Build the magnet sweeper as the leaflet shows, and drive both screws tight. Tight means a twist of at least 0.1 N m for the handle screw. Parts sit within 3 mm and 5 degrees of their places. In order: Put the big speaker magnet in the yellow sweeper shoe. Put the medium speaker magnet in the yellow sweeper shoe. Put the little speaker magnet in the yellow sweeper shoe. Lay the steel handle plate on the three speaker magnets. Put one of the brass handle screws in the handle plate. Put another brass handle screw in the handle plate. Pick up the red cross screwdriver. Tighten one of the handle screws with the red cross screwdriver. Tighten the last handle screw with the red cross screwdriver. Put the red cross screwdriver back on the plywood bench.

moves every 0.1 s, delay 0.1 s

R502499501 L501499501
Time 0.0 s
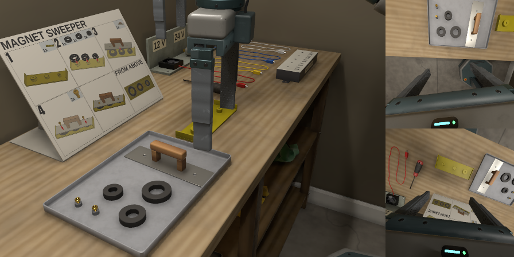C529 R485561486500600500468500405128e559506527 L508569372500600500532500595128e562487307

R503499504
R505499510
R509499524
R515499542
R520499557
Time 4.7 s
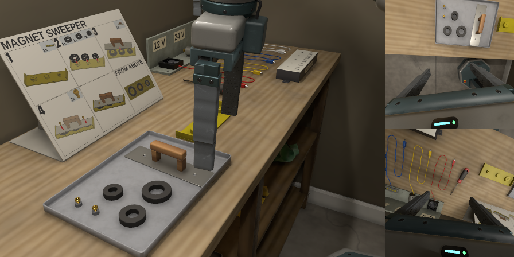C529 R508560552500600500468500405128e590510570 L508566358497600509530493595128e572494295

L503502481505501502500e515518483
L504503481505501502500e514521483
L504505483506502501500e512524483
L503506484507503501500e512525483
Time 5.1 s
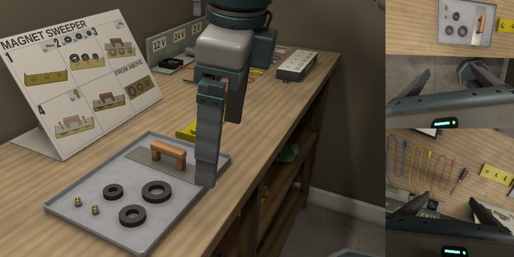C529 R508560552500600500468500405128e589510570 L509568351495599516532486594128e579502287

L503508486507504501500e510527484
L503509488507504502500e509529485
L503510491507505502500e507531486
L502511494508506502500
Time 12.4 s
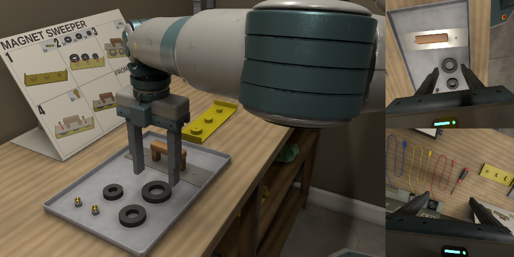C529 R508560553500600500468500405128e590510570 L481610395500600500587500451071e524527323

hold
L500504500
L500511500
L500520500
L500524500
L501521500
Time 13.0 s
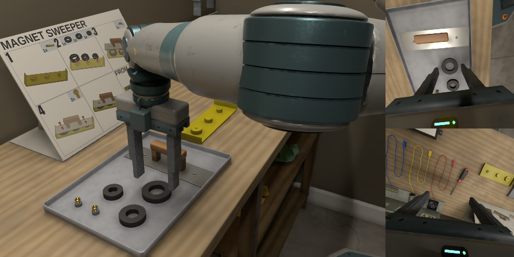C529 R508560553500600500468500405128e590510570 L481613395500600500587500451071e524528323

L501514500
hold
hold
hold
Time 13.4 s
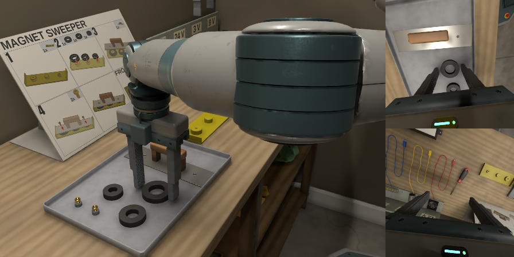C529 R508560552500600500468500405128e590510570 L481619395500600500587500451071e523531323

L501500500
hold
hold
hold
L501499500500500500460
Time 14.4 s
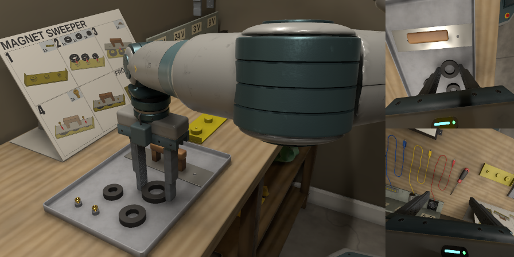C529 R508560553500600500468500405128e590510570 L481619395500600500587500451058e523531323

L501484501
L503469506e500485505
L506456514e499478510
L511454531e494474521
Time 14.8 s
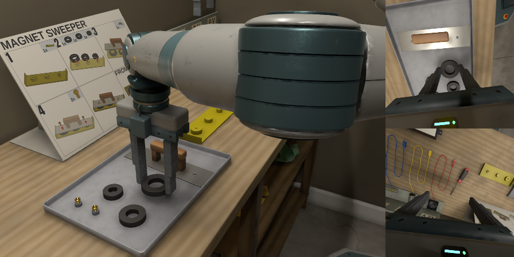C529 R508560552500600500468500405128e590510570 L481613396500600500587500451058e523530323

L516461547e488476533
L521475562500501499500e481482547
L524487572e478486557
L526495577e478490562
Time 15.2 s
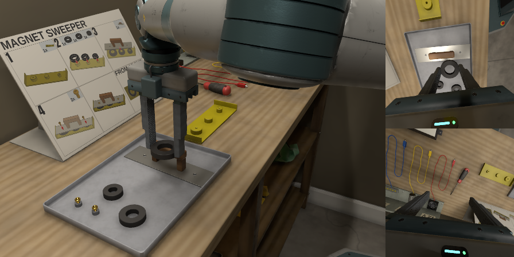C529 R508560553500600500468500405128e590510570 L486602411500600499587500451058e521522332

L527497579501500500500e480492566
L527498578e483494568
L526500576e486496568
L524506569e488502565
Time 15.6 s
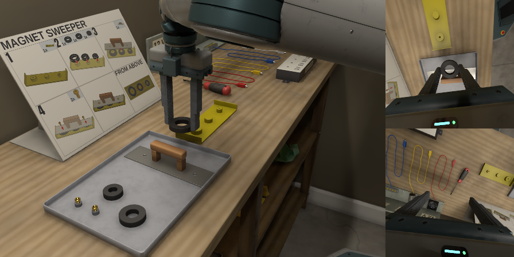C529 R508560553500600500468500405128e590510570 L494601436500600500587500451058e514518352

L521512559e491506557
L516518544e493511544
L511521530e495512531
L507521517
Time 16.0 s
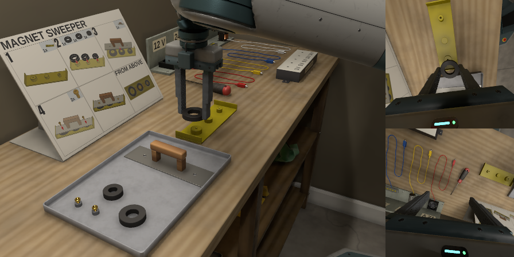C529 R508560553500600500468500405128e590510570 L500606455500600500587500451058e511518372

L504520509
L502515504
L501512502
hold
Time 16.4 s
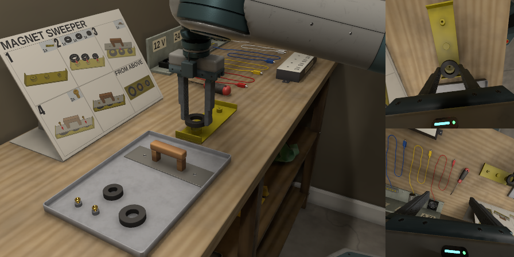C529 R508560553500600500468500405128e590510570 L501612459500600500587500451058e510522377

L501503500
hold
hold
hold
L501499499
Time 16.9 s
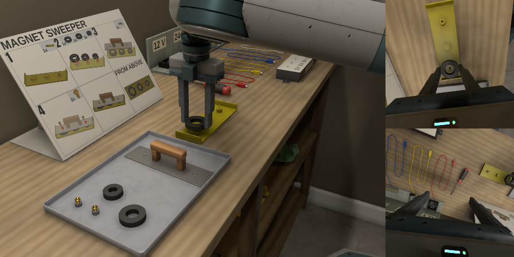C529 R508560553500600500468500405128e590510570 L501614459500600500587500451058e509523377

hold
L501499498
hold
L500499498
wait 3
L501499499
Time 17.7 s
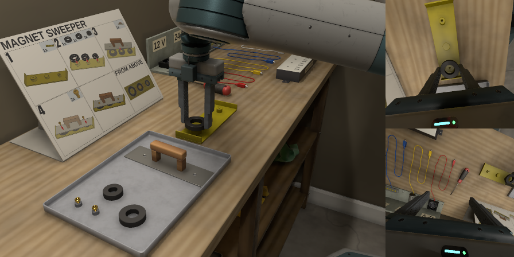C529 R508560553500600500468500405128e590510570 L501614459500600500587500451058e509524377

L501500499
L501502499
L501503500
L501504500
L501505500
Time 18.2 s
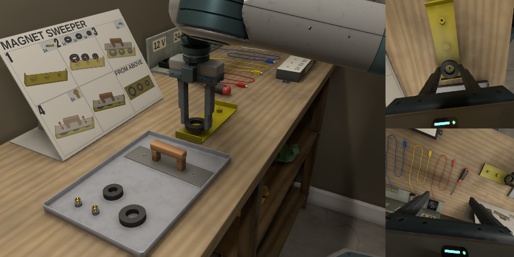C529 R508560553500600500468500405128e590510570 L501615459500600500587500451058e509524377

L501506499
L501506499
L501506499
L501506499
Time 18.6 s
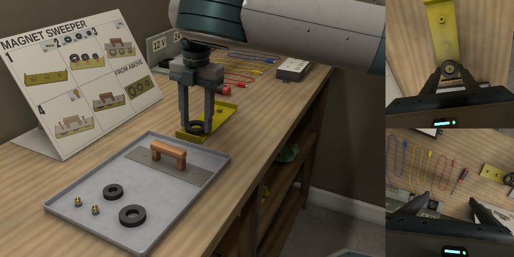C529 R508560553500600500468500405128e590510570 L501617459500600500587500451058e509525377

L501506499
L501504499
hold
hold
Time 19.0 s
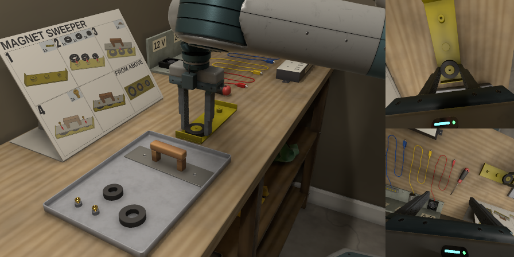C529 R508560553500600500468500405128e590510570 L501619459500600500587500451058e509527377

L500501499500500500512
hold
hold
L501499499
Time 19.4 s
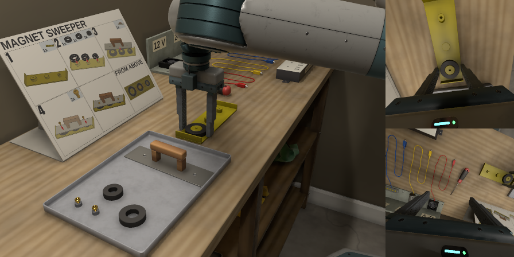C529 R508560553500600500468500405128e590510570 L501619459500600500587500451070e509527377

L501495499
L501489499
L500478497e502490497
L499465493e504482492
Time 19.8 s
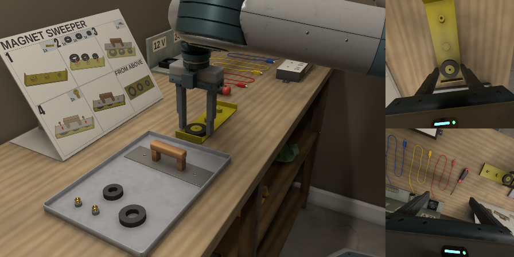C529 R508560553500600500468500405128e590510570 L501618459500600500587500451070e509526377

L495459482e506478481
L489461466e507480468
L483471450
L478482437
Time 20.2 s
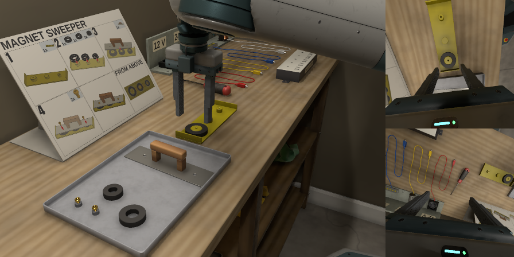C529 R508560553500600500468500405128e590510570 L499606452500600500587500451070e511520372

L476491429500500499492e510504439
L475496425e513506437
L474498424e515508439
L474499424e517510442
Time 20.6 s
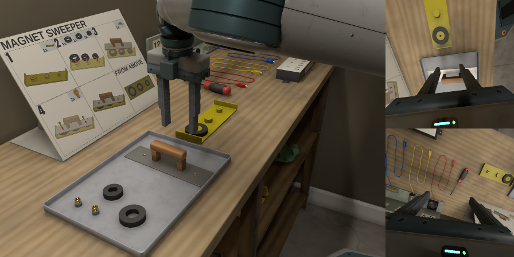C529 R508560553500600500468500405128e590510570 L490603430500600501587500451062e514519352

L474499424e519511445
L474500423e520512449
L473500424e521511453
L474501424e521512457
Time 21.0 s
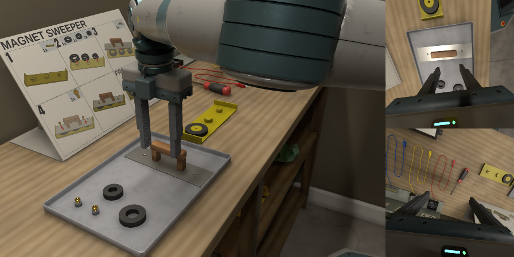C529 R508560553500600500468500405128e590510570 L481603405501600501587500451062e520522332

L476505429e519514463
L479512438e515513472
L484518452e510513481
L490520470499499501500
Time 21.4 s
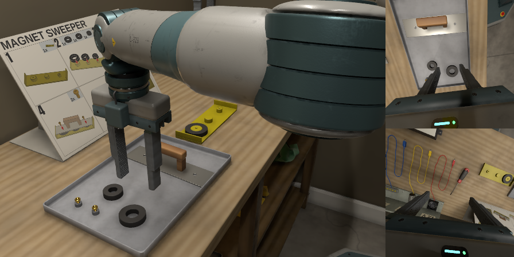C529 R508560552500600500468500405128e590510570 L473605383501600501587500451062e527527318

L495517484
L499511493
L501506498
hold
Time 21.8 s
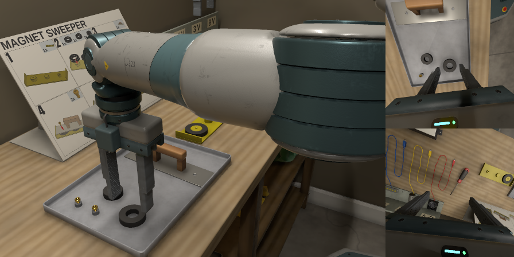C529 R508560552500600500468500405128e590510570 L471611377500600500588500452062e529530315

hold
L501499500
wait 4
L501498502
hold
hold
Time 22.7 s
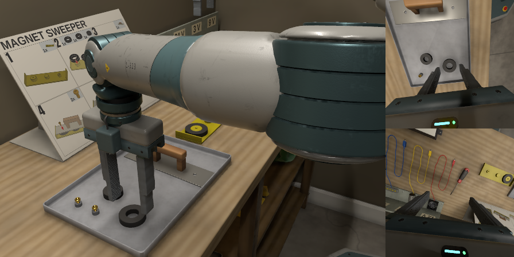C529 R508560552500600500468500405128e590510570 L471611377500600500588500452062e529530315

hold
hold
L502503500
L502509501500501500500
L501516501
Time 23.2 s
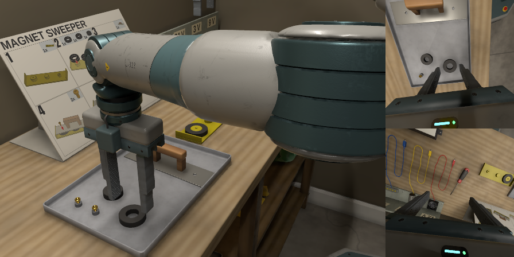C529 R508560552500600500468500405128e590510570 L471611377500600500588500452062e529530315

L501520501
L501518500
L501513500
hold
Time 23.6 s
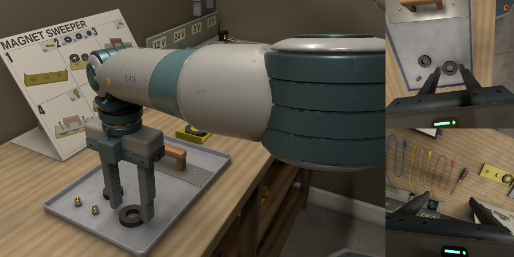C529 R508560552500600500468500405128e590510570 L471617378501600500587500451062e528533316

hold
hold
hold
L501499500500500500460
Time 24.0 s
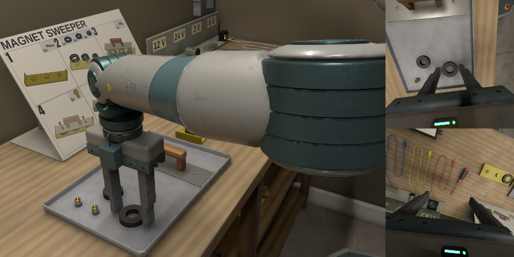C529 R508560552500600500468500405128e590510570 L471619377500600500587500451062e528533316

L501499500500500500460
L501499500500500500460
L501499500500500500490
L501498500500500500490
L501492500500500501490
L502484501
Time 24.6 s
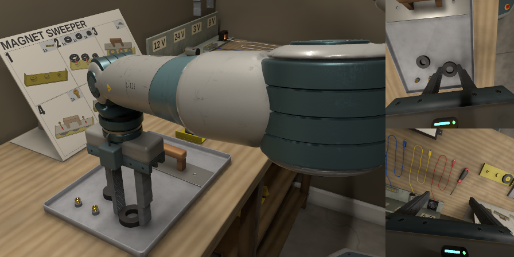C529 R508560553500600500468500405128e590510570 L471619377500600500587500451048e528533316

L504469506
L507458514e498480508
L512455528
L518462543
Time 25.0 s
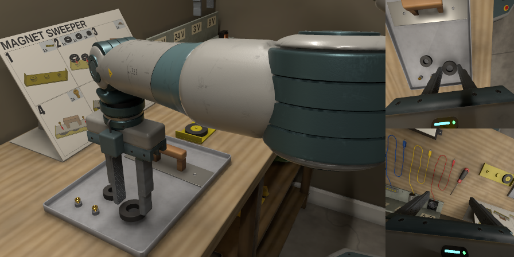C529 R508560552500600500468500405128e590510570 L472611379499600501587501451049e529530315

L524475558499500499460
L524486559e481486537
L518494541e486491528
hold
